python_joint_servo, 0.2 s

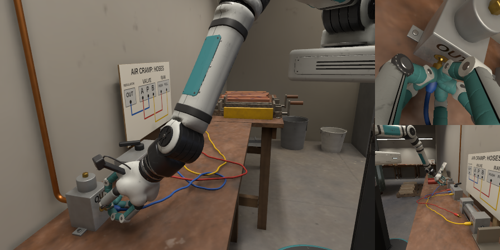R joints -70 74 75 89 -36 63, 434 605 54, 69 19 -69, 5 -97 -22, 5, tips 0 -9 139, 7 -3 137, 5 7 138, -3 13 141, -12 -11 141. Torso joints 812. Base. Camera -12 891 380, 58 -77 -27, -80 -60 -4
arm.servo_j([-1.225, 1.293, 1.315, 1.560, -0.627, 1.103])
arm.gripper.move(0.005)
arm.move_thumb(0.000, -0.009, 0.139)
arm.move_index(0.007, -0.003, 0.137)
arm.move_middle(0.005, 0.007, 0.138)
arm.move_ring(-0.003, 0.013, 0.141)
arm.move_little(-0.012, -0.011, 0.141)
torso.move(0.812)
base.move(0.000, 0.000, 0.000)

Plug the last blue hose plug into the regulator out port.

arm.servo_j([-1.214, 1.302, 1.290, 1.570, -0.624, 1.080])
arm.gripper.move(0.013)
arm.move_thumb(0.000, 0.006, 0.127)
arm.move_index(-0.016, 0.005, 0.116)
arm.move_middle(-0.010, -0.015, 0.115)
arm.move_ring(0.011, -0.016, 0.113)
arm.move_little(0.017, 0.009, 0.112)
